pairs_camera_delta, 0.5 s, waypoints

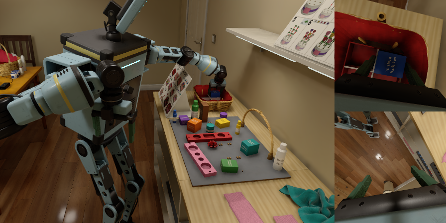R -172 77 817, -3 90 44, 96 15 -24, 110. L 357 -141 1888, -8 63 77, 99 -2 12, 79. Base. Camera 1576, 3 -90 -44

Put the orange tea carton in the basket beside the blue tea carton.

R: position x=+0 y=+0 z=+0 | L: position x=+1 y=-20 z=-9 rotation rx=+0.0 ry=+0.5 rz=+0.2 | base forward=+0 left=+0 turn_left=+0.0
